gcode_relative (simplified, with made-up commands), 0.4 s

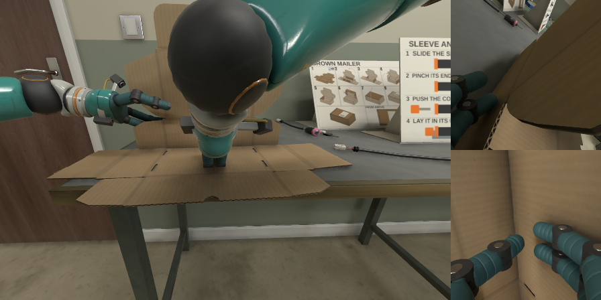R 513 -2 833, 84 4 -55, -55 -2 -84, 8, tips 0 -10 145, 12 15 148, -12 15 148. L 572 107 889, 10 -98 -19, -79 -20 59, 65, tips 0 44 145, 12 -43 146, -12 -34 146. Base. Head -4 20. Camera 186 -6 942, 94 -6 -34, -7 -100 0

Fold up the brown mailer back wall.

T1 G91 G1 X0.5 Y-0.3 Z-0.9 A0.0 B0.0 C0.0 S23.9
T1 M100 (index) 0.0 -4.7 0.3
T1 M100 (middle) 0.0 -3.5 0.8
T2 G91 G1 X-41.0 Y2.6 Z-20.9 A2.8 B-23.3 C-5.0 S60.5
T2 M100 (middle) 0.0 -6.1 1.3
